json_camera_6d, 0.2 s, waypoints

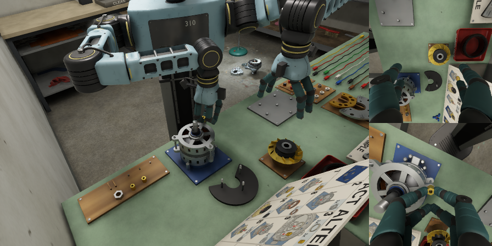R 78 -13 761, 9 76 65, 50 -60 63, 6, tips 19 -11 130, 19 12 130, -19 5 128, -19 -4 128. L 266 -61 639, 9 75 65, 58 49 -65, 108, tips 19 62 132, 19 -62 131, -19 -62 131, -19 63 131. Base. Camera 611, -9 -76 -65
{"right": {"position": [0.078, -0.013, 0.761], "rotation": [-0.862, -0.267, 0.430, 0.499, -0.596, 0.629], "gripper": 0.006, "thumb": [0.019, -0.011, 0.130], "index": [0.019, 0.012, 0.130], "middle": [-0.019, 0.005, 0.128], "ring": [-0.019, -0.004, 0.128]}, "left": {"position": [0.266, -0.061, 0.639], "rotation": [0.807, -0.438, 0.395, 0.583, 0.490, -0.648], "gripper": 0.108, "thumb": [0.019, 0.062, 0.132], "index": [0.019, -0.062, 0.131], "middle": [-0.019, -0.062, 0.131], "ring": [-0.019, 0.063, 0.131]}, "base": [0.000, 0.000, 0.000]}

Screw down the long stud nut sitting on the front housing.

{"right": {"position": [0.078, -0.016, 0.761], "rotation": [-0.884, -0.241, 0.401, 0.460, -0.608, 0.647], "gripper": 0.007, "thumb": [0.019, -0.013, 0.130], "index": [0.019, 0.014, 0.130], "middle": [-0.019, 0.007, 0.128], "ring": [-0.019, -0.006, 0.128]}, "left": {"position": [0.266, -0.061, 0.639], "rotation": [0.807, -0.438, 0.396, 0.583, 0.490, -0.648], "gripper": 0.109, "thumb": [0.019, 0.062, 0.131], "index": [0.019, -0.063, 0.131], "middle": [-0.019, -0.063, 0.132], "ring": [-0.019, 0.063, 0.132]}, "base": [0.000, 0.000, 0.000]}
